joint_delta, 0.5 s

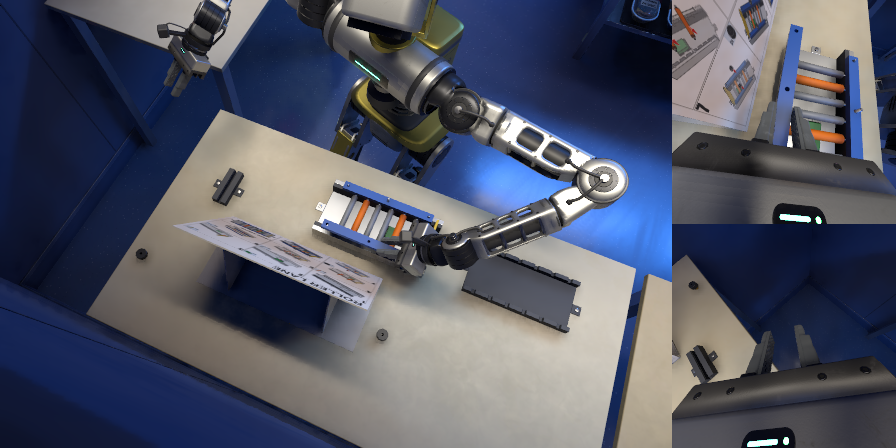R joints 108 103 -108 135 -127 61 51, 403 -403 1002, 70 -13 -70, -18 -98 0, 30. L joints 50 102 -74 127 -51 41 -71, 314 270 931, 24 -67 -70, -94 -35 1, 21. Torso joints 405. Base. Camera 680 458 1979, -29 -27 -92, -71 71 1

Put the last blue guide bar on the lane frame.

L489489485491495483485490 B500500500
